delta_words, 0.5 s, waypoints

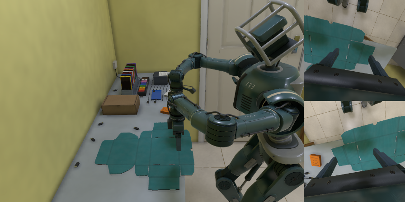R 86 709 1173, -1 100 0, -6 0 -100, 110. L 69 709 915, 0 100 0, -6 0 -100, 90. Base. Camera 874, -3 48 88, 100 7 0

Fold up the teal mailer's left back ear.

R left 17 down 21 near 14 L left 25 down 16 near 6 tipleft 1 close 25 B500500500
